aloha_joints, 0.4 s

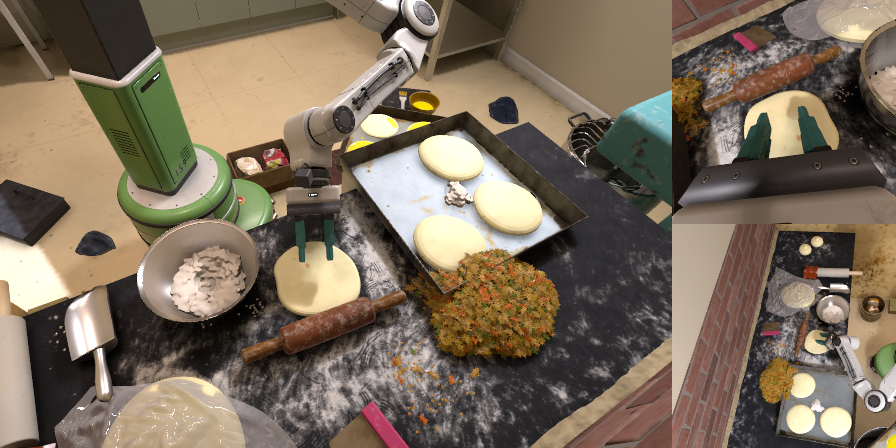R joints -19 64 109 122 -17 -52 124, 600 -399 66, 30 -74 -60, -93 -38 0, 39. Torso joints 492. Camera 714 -743 653, -14 58 -80, 96 28 4
[-0.329, 1.115, 1.908, 2.136, -0.289, -0.906, 2.171, 0.42, 0.492]

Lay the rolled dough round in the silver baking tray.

[-0.328, 1.105, 1.916, 2.122, -0.278, -0.897, 2.172, 0.42, 0.492]
